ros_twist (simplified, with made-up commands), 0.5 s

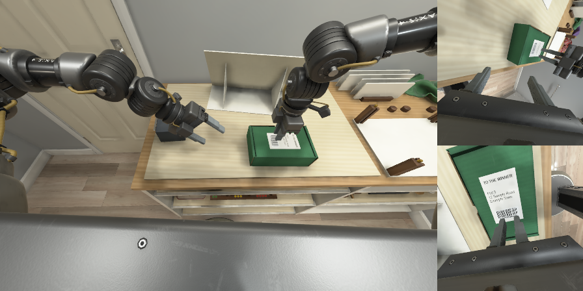R 458 -197 136, 0 0 -100, -100 -3 0, 18. L 415 38 178, 1 -71 -71, 2 -71 71, 80. Base. Head 2 57. Camera 122 3 579, 54 2 -84, 4 -100 0

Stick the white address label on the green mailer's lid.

right_twist: {linear: {x: -0.081, y: -0.163, z: 0.081}, angular: {x: 0.00, y: -0.01, z: 0.00}}
right_gripper: {position: 0.080}
left_twist: {linear: {x: 0.000, y: 0.000, z: 0.000}, angular: {x: 0.00, y: 0.00, z: 0.00}}
left_gripper: {position: 0.080}
cmd_vel: {linear: {x: 0.000, y: 0.000}, angular: {z: 0.000}}
head: {pan: 0.00, tilt: 0.00}
